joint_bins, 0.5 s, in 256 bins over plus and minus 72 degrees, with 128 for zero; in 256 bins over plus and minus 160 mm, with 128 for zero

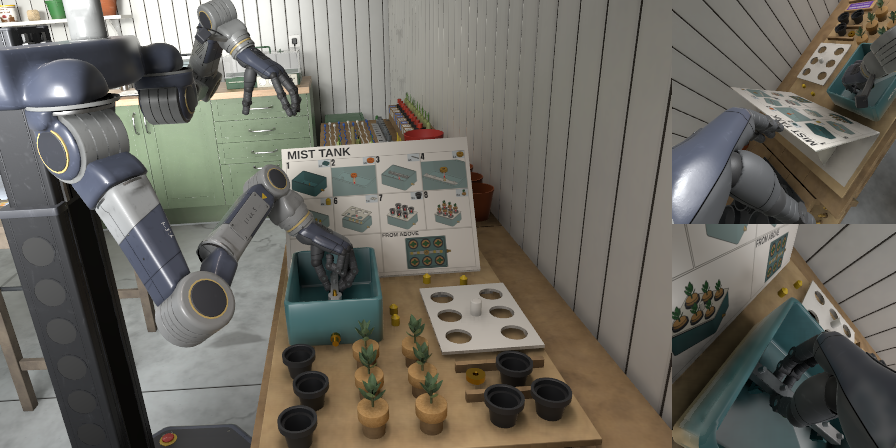R joints 27 39 -86 107 4 -95 57, 434 -46 55, 1 -14 -99, 100 7 0, 10, tips 15 35 124, 24 60 125, 6 60 126, -10 43 56, -22 41 51. L joints 87 95 -36 129 114 -93 29, 300 227 362, 0 0 -100, -92 40 0, 96, tips 15 12 123, 21 -106 124, 4 -106 125, -13 -107 122, -28 -104 102. Torso joints 561. Base. Camera 477 -1002 560, -3 93 -37, 100 1 -6

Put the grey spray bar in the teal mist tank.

128 128 128 128 128 129 128 32 126 107 136 130 139 132 128 140 133 128 128 128 128 128 128 128 128 128 128 128 128 128 255 128 128 128 128 128 128 128 128 128 128 128 128 128 128 128 128 128 128 128
